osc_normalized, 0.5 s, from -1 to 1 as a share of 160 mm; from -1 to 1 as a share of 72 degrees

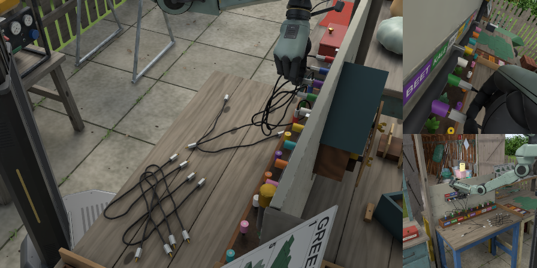R 702 -322 283, 15 -15 -98, -74 -67 -2, 0, tips 21 45 130, 25 63 132, 8 54 75, -14 52 68. Base. Camera 163 -1175 980, 21 70 -68, 96 -29 0

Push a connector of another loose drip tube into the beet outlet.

[0.024, -0.023, 0.005, 0.000, 0.000, 0.000, 0.99, 0.000, 0.000, 0.000, 0.000, 0.000, 0.000, 0.000, 0.000, 0.000, 0.000, 0.000, 0.000, 0.000, 0.000, 0.000]
